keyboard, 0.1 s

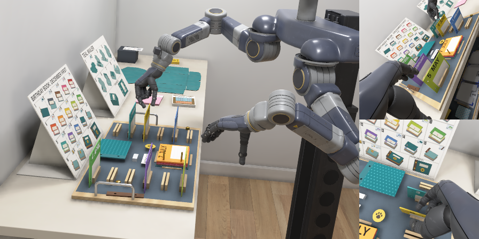R -72 611 1859, 23 88 -43, -94 31 13, 9, tips 15 30 124, 15 64 126, 6 44 74, -10 40 66, -21 39 60. L 171 557 1343, -18 97 18, 70 26 -67, 96, tips 15 12 123, 21 -106 124, 4 -106 125, -13 -107 122, -28 -104 102. Base. Camera 763, 2 34 94, 100 -7 0

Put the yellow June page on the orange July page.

R> a1 f2 w13 k1 q1 j4 x1
